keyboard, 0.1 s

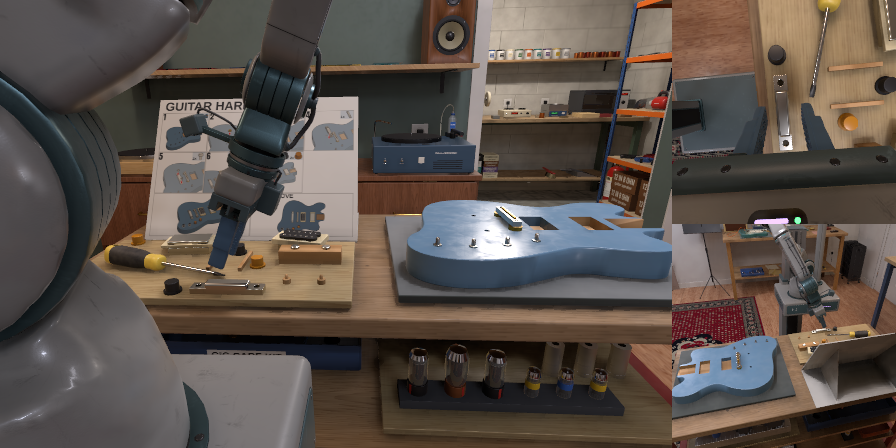R -154 201 500, -39 92 3, 7 0 100, 36. Camera 1134, -1 31 95, 100 2 0

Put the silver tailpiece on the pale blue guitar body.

> d1 f5 s1
